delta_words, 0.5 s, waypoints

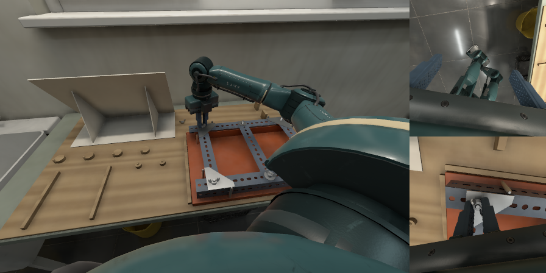R -10 389 493, 0 100 0, 88 0 48, 14. L -441 192 -119, 0 100 1, 22 -1 98, 110. Base. Head -39 43. Camera 481, 0 68 73, 100 0 0

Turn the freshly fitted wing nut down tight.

R near 1 cw 43 open 21 L right 0 B500500500
